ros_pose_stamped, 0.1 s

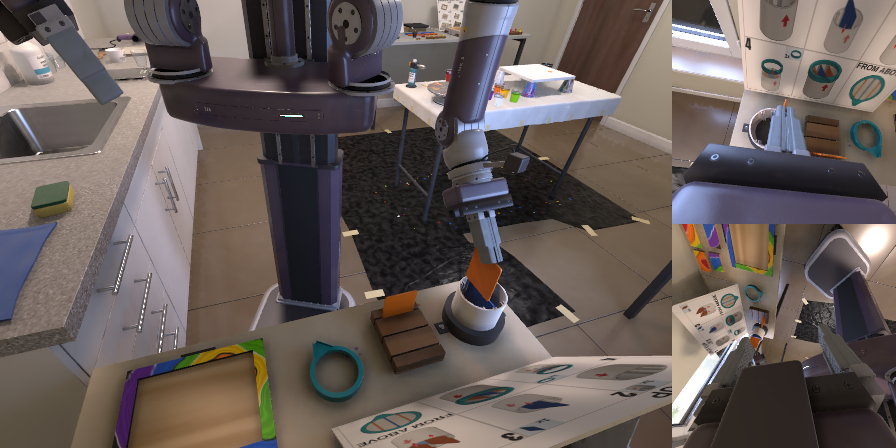R 346 -116 430, -2 41 -91, -69 -66 -29, 94. L 302 439 185, 63 31 -71, 44 -90 -1, 1. Base. Camera 733 248 567, -77 -12 -63, -16 99 1
right_pose: {position: {x: 0.3463, y: -0.1165, z: 0.4301}, orientation: {x: -0.908, y: 0.362, z: 0.085, w: 0.191}}
right_gripper: {position: 0.0940}
left_pose: {position: {x: 0.3018, y: 0.4389, z: 0.1849}, orientation: {x: -0.901, y: -0.207, z: -0.371, w: 0.089}}
left_gripper: {position: 0.0011}
base: {forward: 0.0000, left: 0.0000, turn_left: 0.000}

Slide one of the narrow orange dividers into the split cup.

right_pose: {position: {x: 0.3462, y: -0.1164, z: 0.4301}, orientation: {x: -0.908, y: 0.362, z: 0.085, w: 0.191}}
left_pose: {position: {x: 0.2931, y: 0.4556, z: 0.1811}, orientation: {x: -0.901, y: -0.208, z: -0.371, w: 0.089}}
left_gripper: {position: 0.0000}
base: {forward: -0.0001, left: -0.0001, turn_left: 0.000}
